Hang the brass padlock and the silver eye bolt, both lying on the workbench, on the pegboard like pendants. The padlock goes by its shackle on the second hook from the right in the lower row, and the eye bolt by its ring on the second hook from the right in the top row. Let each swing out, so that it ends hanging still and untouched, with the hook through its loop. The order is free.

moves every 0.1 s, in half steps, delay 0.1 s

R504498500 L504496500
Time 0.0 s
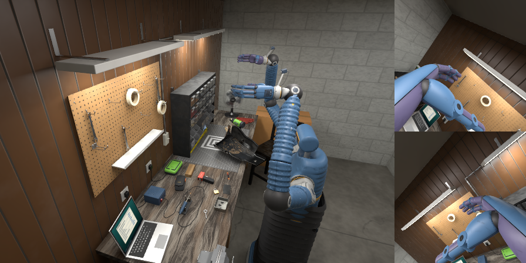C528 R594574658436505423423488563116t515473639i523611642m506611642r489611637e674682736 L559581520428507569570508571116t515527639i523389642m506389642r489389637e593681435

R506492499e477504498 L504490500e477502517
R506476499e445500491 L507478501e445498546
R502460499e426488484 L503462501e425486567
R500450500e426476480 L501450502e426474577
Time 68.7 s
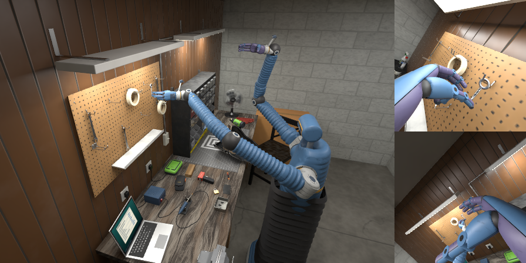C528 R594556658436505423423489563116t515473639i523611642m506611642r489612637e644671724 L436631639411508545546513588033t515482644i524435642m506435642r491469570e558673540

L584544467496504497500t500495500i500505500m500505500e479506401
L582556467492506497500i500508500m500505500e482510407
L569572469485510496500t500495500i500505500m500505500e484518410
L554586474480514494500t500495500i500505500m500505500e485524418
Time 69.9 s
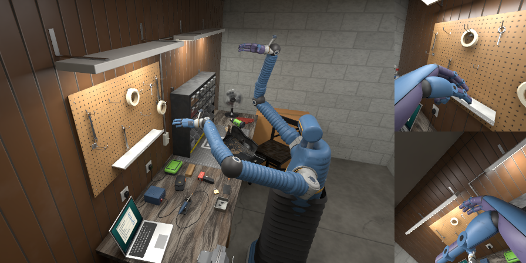C528 R594556659436505423423489563116t515473639i523611642m506611642r489612637e645672725 L470686626429540558570539560012t515472645i524445642m506445642r491469570e552683490

L539596479475516494500e499526461
L538596482475518494500e499524465
L537594480474518492500e499524465
L538594482474516492500e499522470
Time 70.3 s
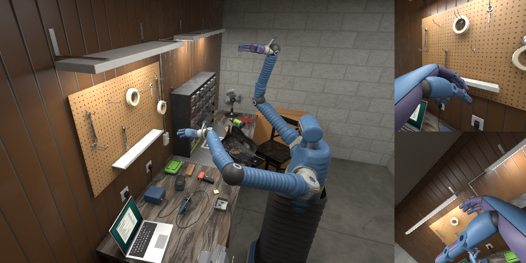C528 R594556659436505423423489563116t515473639i523611642m506611642r489612637e645672725 L478708622438553557578545543012t515472645i524445642m506445642r491469570e553687481

L538596482474516492500e499522474
L538594482475518494500e500522476
L538594482475518494500e500520478
L541594483474516492500e499518485
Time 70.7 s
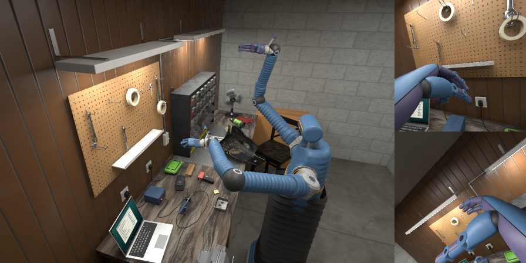C528 R594556658436505423423489563116t515473639i523611642m506611642r489612637e645672725 L486730619447566553584548524012t515472645i524445642m506445642r491469570e553691475

L539594484474516492500e498516487
L539594484475516494500e497518488
L540594485475518494500e496518495
L539596484474518492500e495518498
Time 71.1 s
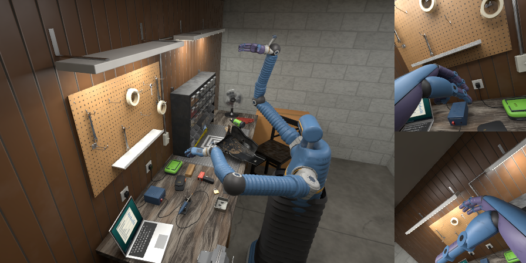C528 R594556658436505423423489563116t515473639i523611642m506611642r489612637e645672725 L495751615456578545588547505012t515472645i524445642m506445642r491469570e553694472

L539596484474516492500e494518501
L539594484474516492500e493516508
L540596485475516494500e492516511
L538596486475516494500e490518516
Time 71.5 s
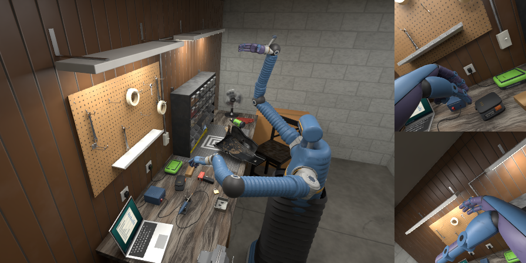C528 R594556658436505423423489563116t515473639i523611642m506611642r489612637e645672725 L503773612465587534590542486012t515472645i524445642m506445642r491469570e552697473

L536598487477516493500e488520521
L532596489479514492500e486524522
L525596492482512495500e483530526
L517598494485510496500e482538531
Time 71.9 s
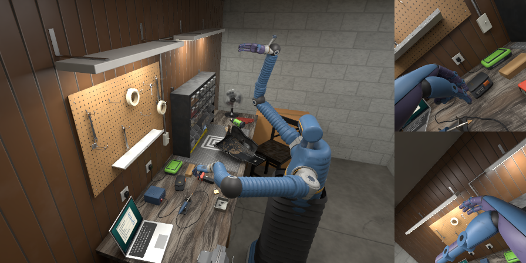C528 R594556658436505423423489563116t515473639i523611642m506611642r489612637e645672725 L510795609472593523589534470012t515472645i524445642m506445642r491469570e549702477

L507596497488508497500e482542531
L504594500490506498500
L501588502493506499500e483578515
L498578501495504498500e486582509
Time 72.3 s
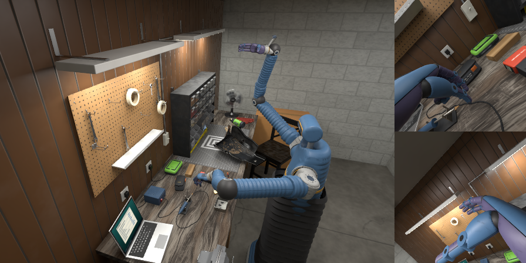C528 R594556659436505423423489563116t515473639i523611642m506611642r489612637e645672725 L511816609474595517588530463012t515472645i524445642m506445642r491469570e546714481

L499564498497502499500e490558511
L500550500497502499500e493540512
L499532503e494528512
L498526505e494522516
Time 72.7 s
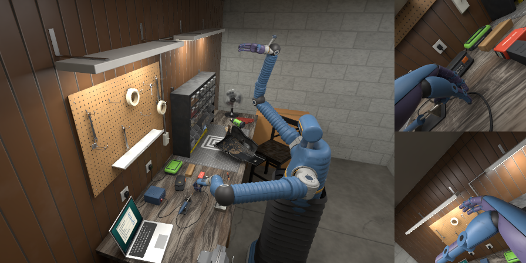C528 R594556658436505423423489563116t515473639i523611642m506611642r489612637e645672725 L510828609476596515588528461012t515472645i524445642m506445642r491469570e544723483

L491510518
L483502530
L479498535
L480498536e492502544
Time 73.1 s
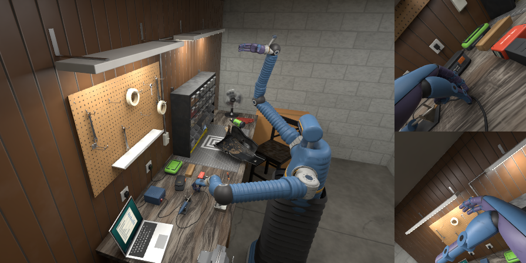C528 R594556658436505423423489563116t515473639i523611642m506611642r489612637e645672725 L507830615476596515588528461013t515473645i524445642m506445642r491469570e543725489

L480498536t500499499
L480496536
L483496530
L487496524t500501500
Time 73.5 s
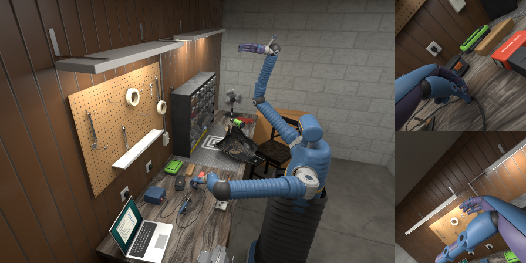C528 R594556659436505423423489563116t515473639i523611642m506611642r489612637e645672725 L502830623476596515588528461010t515470644i524445642m506445642r491469570e542725497

hold
hold
hold
Lt500501500
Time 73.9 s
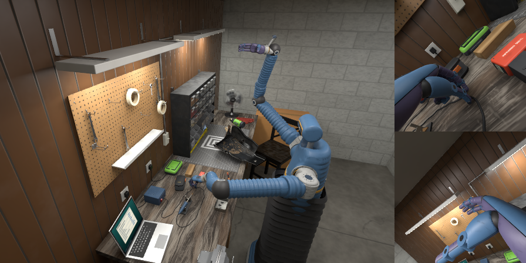C528 R594556659436505423423489563116t515473639i523611642m506611642r489612637e645671725 L502829624476596515588528461011t515471644i524445642m506445642r491469570e541725498

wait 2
L500498500
L499496503
L498496501
hold
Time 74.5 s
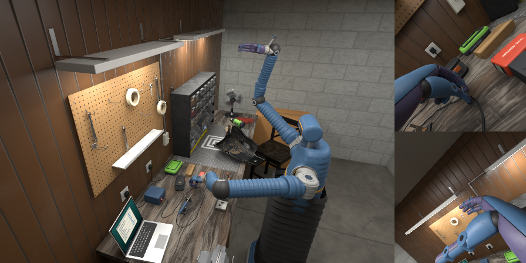C528 R594556659436505423423489563116t515473639i523611642m506611642r489612637e645672725 L501829625476596515588528461012t515472644i524445642m506445642r491469570e541725499

hold
L504484494t500501500i500499500e501490502
L508468489t500505500i500496500m500496500e502482495
L514450482t500508500i500493500m500492500e505470482
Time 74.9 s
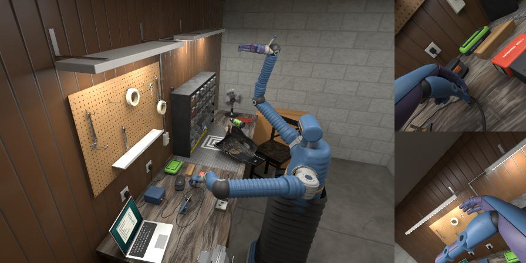C528 R594556659436505423423489563116t515473639i523611642m506611642r489612637e645672725 L501828624476596515588528461013t515472644i524444642m506445642r491469570e542723498

L519436475500496500500t500510500i500490500m500490500e507460477
L546452471497486495500t500511500i500490500m500490500e505472487
L571466473497476490500t500512499i500490499m500490500e503478501
L585480475497470488500t500511499i500490500m500490500e500484513
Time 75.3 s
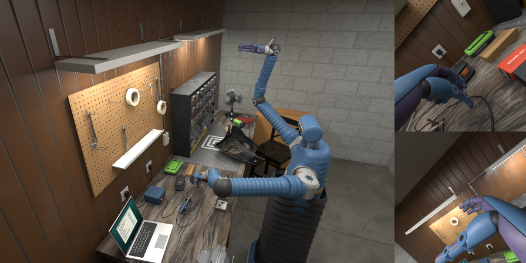C528 R594556658436505423423489563116t515473639i523611642m506611642r489612637e645671725 L509818619477596513591526467037t515485644i524432642m506432642r491469570e543716494

L588492476497468488500t500509499i500492500m500492500e498496523
L589496477496466487500e496502529
L589494477496466487500e496504533
L591494477494466487500t500501500e495508536
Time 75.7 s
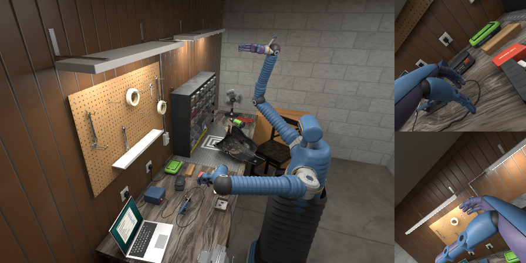C528 R594556659436505423423489563116t515473639i523611642m506611642r489612637e645672725 L527816614483598507598517489056t515494644i524423642m506423642r491469570e542715498

L586498476494468487500e494512529
L575508480496470487500e495518531
L557518484497472488500e495524531
L533532491496478491500
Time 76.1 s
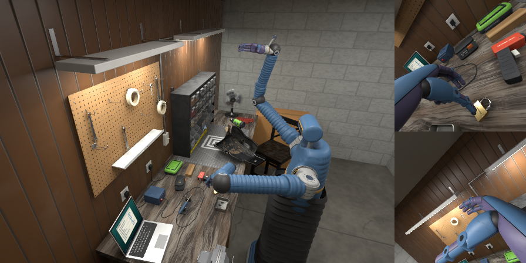C528 R594556659436505423423489563116t515473639i523611642m506611642r489612637e645672725 L544817610491600502599509512057t515495644i524423642m506422642r491469570e541718503

L513540496497484493500
L504536498497488495500
L503526496498492496500
L501510497
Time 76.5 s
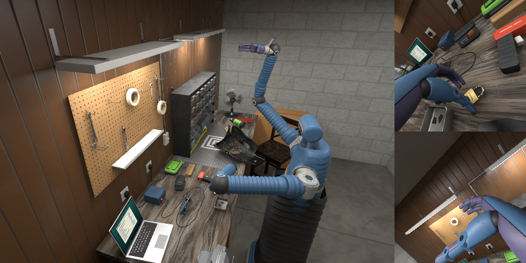C528 R594556659436505423423489563116t515473639i523611642m506611642r489612637e644672724 L547825609496600499597504523057t515495644i524423642m506422642r491469570e541724507

hold
hold
hold
hold
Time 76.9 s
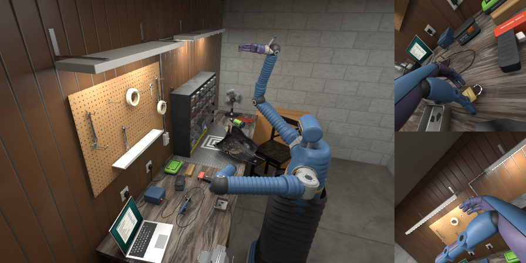C528 R594556659436505423423489563116t515473639i523611642m506611642r489612637e645672724 L547826609496600499597504523057t515495644i524423642m506422642r491469570e541725507

L501508497502500499500
L501518497e499512503
L501522497502498499500e499516507
L501520497e499516507
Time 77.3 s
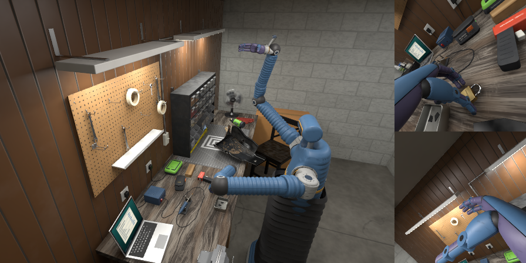C528 R594556659436505423423489563116t515473639i523611642m506611642r489612637e645672724 L547829609496600499597504523057t515495644i524423642m506422642r491469570e540727507

hold
L501504497
Lt500498500i500502500m500502500
Lt500495501i500505500m500505500
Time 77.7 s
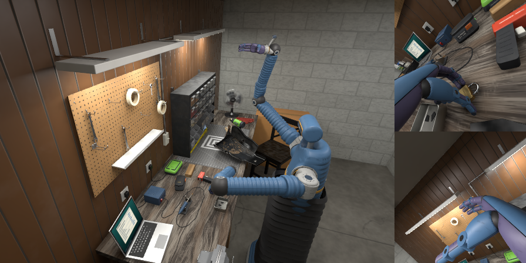C528 R594556659436505423423489563116t515473639i523611642m506611642r489612637e645672724 L547831609497600500597503524058t514495643i524423642m506422642r491469570e540727507

Li500505500
Lt501495501i500505500m500505500
Li500505500m500505500
Li500505500m500505500
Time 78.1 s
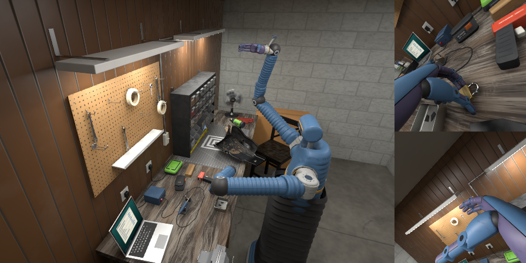C528 R594556659436505423423489563116t515473639i523611642m506611642r489612637e644672724 L547831609497600500597503524050t514494643i524429642m506429642r491469570e540727507

Lt501495501i500505500m500505500
Li500505500m500505500
Li500505500m500505500
Lt501494501i500502499m500502499
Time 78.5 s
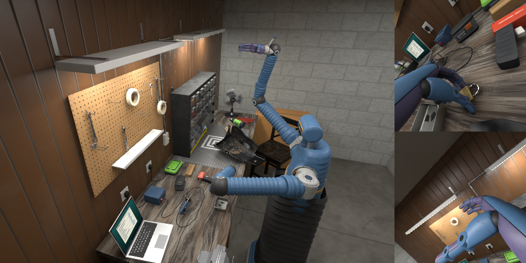C528 R594556659436505423423489563116t515473639i523611642m506611642r489612637e644672724 L547831609497600500597503524044t514494644i524435642m506435642r491469570e540727507

Lt501481502i499507497m500506497r500499497
Lt502468502i498512496m500511495r500500496
Lt502465501i498514495m500513494r500500496
L500500496t502465501i498516495m500515494r500499496
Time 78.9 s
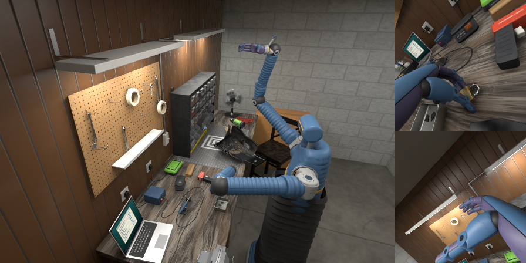C528 R594556659436505423423489563116t515473639i523611642m506611642r489612637e644672724 L547831610497600500597503524040t514491644i524436642m506436642r491468566e540727507

L500498496r500499496
Lr500499497
Lt503466500r500499497
hold
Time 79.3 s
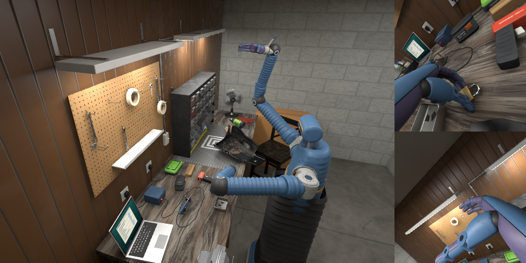C528 R594556659436505423423489563116t515473639i523611642m506611642r489612637e644672724 L547831609497600500597503524039t514490644i524436642m507435642r491467562e540727507

Lr500499497
hold
Lt503467501i497517494m499516493r500499498
L501496497
